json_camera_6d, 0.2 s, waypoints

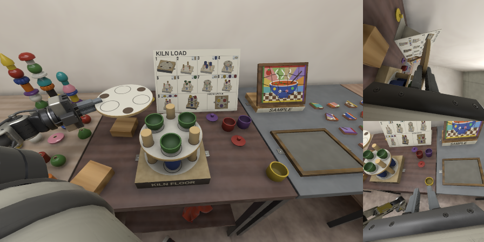R 330 54 233, -21 15 97, 95 -21 24, 19. L -290 -63 509, 80 -40 45, 1 -73 -68, 9. Base. Head 32 42. Camera 473, 0 -74 -68
{"right": {"position": [0.330, 0.054, 0.233], "rotation": [-0.241, -0.965, 0.102, 0.948, -0.211, 0.240], "gripper": 0.019}, "left": {"position": [-0.290, -0.063, 0.509], "rotation": [-0.600, -0.550, 0.582, 0.014, -0.734, -0.679], "gripper": 0.009}, "base": [0.000, 0.000, 0.000], "head": [0.555, 0.742]}

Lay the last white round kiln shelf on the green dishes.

{"right": {"position": [0.330, 0.055, 0.232], "rotation": [-0.241, -0.965, 0.102, 0.948, -0.211, 0.240], "gripper": 0.019}, "left": {"position": [-0.270, -0.078, 0.495], "rotation": [-0.472, -0.603, 0.643, -0.004, -0.728, -0.686], "gripper": 0.005}, "base": [0.000, 0.000, 0.000], "head": [0.556, 0.739]}
